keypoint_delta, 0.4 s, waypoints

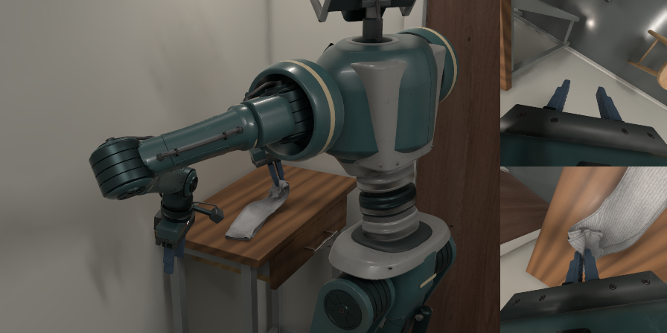R 63 718 1760, 24 97 8, -93 26 -27, 6. L -187 707 1290, -13 98 17, -28 13 -95, 50. Base. Camera 1590, -1 36 93, 100 3 0

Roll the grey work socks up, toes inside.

R436527477556465518571474522 L500500500 B500500500
